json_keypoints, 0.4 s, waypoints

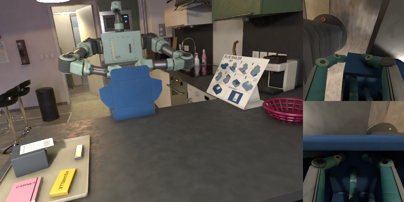R 421 -74 17, 0 -1 -100, -90 45 0, 47, tips 0 -32 146, 27 17 146, -26 15 146. L 349 86 34, 1 0 -100, 74 67 1, 37, tips 0 29 145, 21 -15 143, -22 -12 144. Base. Camera 1639 -141 451, -94 19 -30, 22 97 -9
{"right": {"points": [421.4, -73.0, 137.3, 451.2, -88.5, 17.3, 391.5, -58.9, 17.2], "thumb": [0.0, -32.1, 146.4], "index": [27.1, 16.7, 146.4], "middle": [-26.2, 14.6, 146.0]}, "left": {"points": [348.7, 85.5, 153.7, 370.6, 105.0, 33.9, 328.3, 67.1, 33.5], "thumb": [0.0, 28.8, 144.7], "index": [20.5, -14.6, 143.4], "middle": [-22.3, -11.5, 143.5]}, "base": [0.0, 0.0, 0.000]}

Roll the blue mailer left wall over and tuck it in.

{"right": {"points": [419.9, -74.4, 127.2, 453.8, -91.6, 7.2, 385.9, -57.5, 7.2], "thumb": [0.0, -34.0, 147.3], "index": [31.2, 21.8, 149.2], "middle": [-31.2, 18.8, 147.9]}, "left": {"points": [358.2, 92.6, 149.5, 385.1, 105.4, 29.5, 331.6, 78.3, 29.6], "thumb": [0.0, 26.6, 144.9], "index": [25.1, -10.5, 145.0], "middle": [-27.8, -15.8, 145.8]}, "base": [0.1, 0.0, 0.000]}
